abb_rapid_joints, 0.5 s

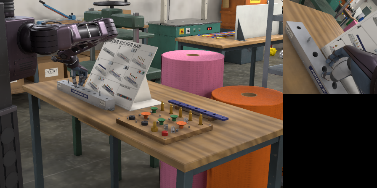R joints 93 14 -115 104 47 -71 106, 505 33 60, 0 0 -100, 100 -2 0, 24, tips 13 21 105, 20 58 105, 6 57 106, -9 34 54, -18 33 49. Torso joints 635. Base. Camera -1039 -1154 550, 85 46 -27, 48 -88 0
MoveAbsJ [92.9,14.3,-115.5,103.6,47.4,-70.7,106.0], vmax, fine, tool0;
g_MoveTo 23.7;
Set_thumb [13.2,21.1,105.1];
Set_index [20.2,57.6,105.3];
Set_middle [5.9,57.2,105.5];
Set_ring [-8.6,34.1,53.7];
Set_little [-17.9,32.6,49.1];
Set_torso [635.2];
Set_base [0.0,0.0,0.0];

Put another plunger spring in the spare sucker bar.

MoveAbsJ [101.8,25.5,-119.4,118.8,48.8,-72.2,110.2], vmax, fine, tool0;
Set_thumb [13.2,21.2,105.1];
Set_index [20.2,57.4,105.4];
Set_middle [5.8,57.1,105.5];
Set_ring [-8.6,34.0,55.7];
Set_little [-18.0,32.8,50.2];
Set_torso [634.3];
Set_base [-0.1,-0.1,0.0];
